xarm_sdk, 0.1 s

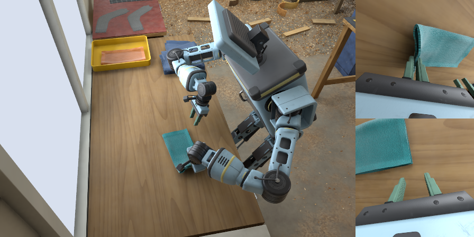R 376 -37 65, 28 2 -96, 6 -100 -1, 47. L 465 223 59, -5 -32 -95, 6 -95 31, 7. Base. Camera 741 886 1198, -19 -63 -75, -96 29 0
right.set_servo_cartesian([375.5, -37.2, 64.5, -179.7, -16.2, 3.3])
right.set_gripper_position(366)
left.set_servo_cartesian([465.5, 223.0, 59.4, 161.6, 3.7, 2.2])
left.set_gripper_position(53)
base.move(0.0, 0.0, 0.0)

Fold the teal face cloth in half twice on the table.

right.set_servo_cartesian([375.5, -37.1, 64.5, -179.7, -16.2, 3.3])
left.set_servo_cartesian([465.6, 223.5, 58.5, 161.4, 3.6, 2.2])
left.set_gripper_position(61)
base.move(0.0, 0.2, 0.0)
